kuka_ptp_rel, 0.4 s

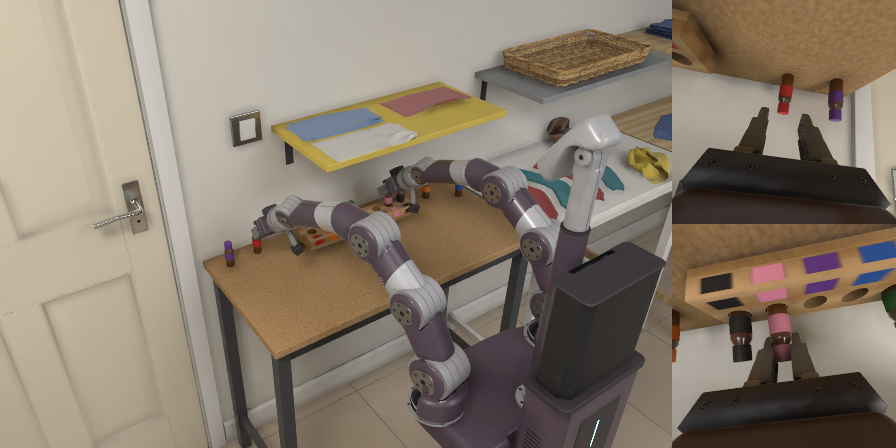R joints -5 24 20 66 -11 18 13, 700 -152 83, 78 0 -63, 0 100 0, 22. L joints 12 26 11 72 22 25 -28, 681 280 105, 76 0 -65, 0 100 0, 42. Torso joints 411. Base. Camera -606 872 1027, 71 -45 -54, -55 -84 -2

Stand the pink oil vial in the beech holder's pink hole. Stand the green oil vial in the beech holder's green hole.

R: PTP_REL {A1 0.09, A2 0.16, A3 0.41, A4 0.17, A5 -0.28, A6 -0.70, A7 0.24}
R: GRIP(17.2)
